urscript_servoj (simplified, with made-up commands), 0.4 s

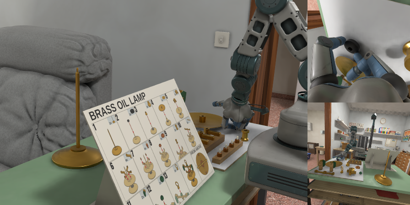R joints 87 -90 30 142 28 -7 -58, 378 -309 15, 26 -46 -85, 53 81 -27, 33, tips 0 -60 158, -24 0 99, 0 -7 142, -126 0 136. Torso joints 586. Base. Camera -134 1074 498, 52 -81 -26, -84 -55 4
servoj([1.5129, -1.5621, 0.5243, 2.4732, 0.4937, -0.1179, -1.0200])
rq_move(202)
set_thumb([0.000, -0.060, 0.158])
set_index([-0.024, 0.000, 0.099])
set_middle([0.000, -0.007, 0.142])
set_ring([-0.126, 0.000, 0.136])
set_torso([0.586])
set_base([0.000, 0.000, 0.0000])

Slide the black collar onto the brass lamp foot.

servoj([1.5117, -1.7120, 0.4008, 2.3553, 0.5134, 0.1318, -1.0539])
rq_move(226)
set_thumb([0.000, -0.049, 0.157])
set_index([-0.023, 0.000, 0.099])
set_middle([0.000, -0.014, 0.136])
set_base([0.000, 0.000, -0.0002])
